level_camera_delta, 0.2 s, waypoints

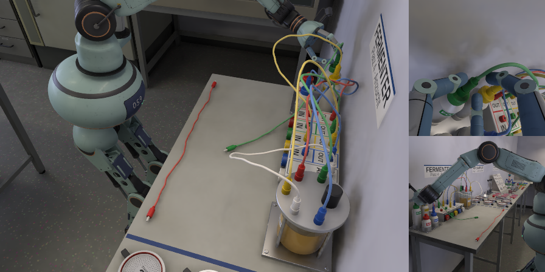R 431 558 978, 65 30 -70, -70 -14 -70, 31, tips 0 -24 147, 20 12 147, -21 12 147. Base. Camera 756, -1 69 72, 100 1 0

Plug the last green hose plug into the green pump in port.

R484488516500498501499t500500500i500500500m500500500
